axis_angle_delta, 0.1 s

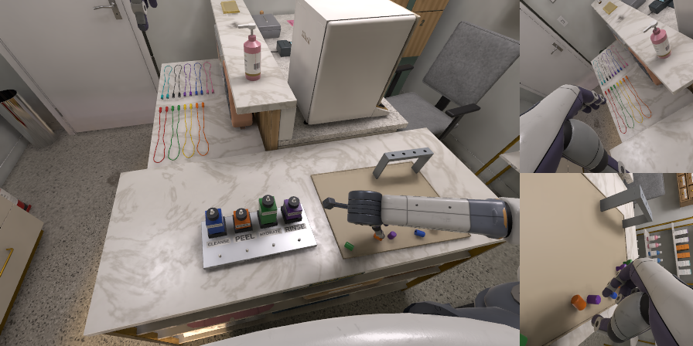R 340 -427 73, -36 -34 -87, 69 -73 0, 17, tips 15 24 124, 15 69 126, 6 44 74, -10 40 66, -22 39 60. L 619 80 560, 0 0 -100, -100 0 0, 96, tips 15 12 123, 21 -106 124, 4 -106 125, -13 -107 122, -28 -104 102. Base. Camera 124 -16 687, 62 -13 -77, -20 -98 0

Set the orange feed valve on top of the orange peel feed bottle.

right position: 0.0 -0.1 -2.2; rotation: -0.08 -0.92 0.38 0.3; gripper: 1.7; thumb: 0.0 0.0 0.1; index: 0.0 0.0 0.0; middle: 0.0 0.0 0.0; ring: 0.0 0.0 0.0; little: 0.1 0.1 0.0
left position: 0.0 0.0 0.0
base: 0.0 0.0 0.0
